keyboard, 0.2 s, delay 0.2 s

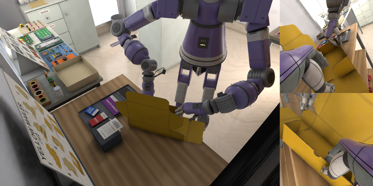R -4 832 725, 0 100 1, -18 1 -98, 0, tips 16 39 123, 23 52 126, 4 50 123, -12 47 121. L 164 786 588, -27 96 8, 92 28 -27, 49, tips 15 -15 124, 21 -78 125, 4 -78 125, -13 -79 122. Base. Camera 883, -6 71 70, 100 8 0

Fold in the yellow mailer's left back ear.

L> d10 f15 s34 j1
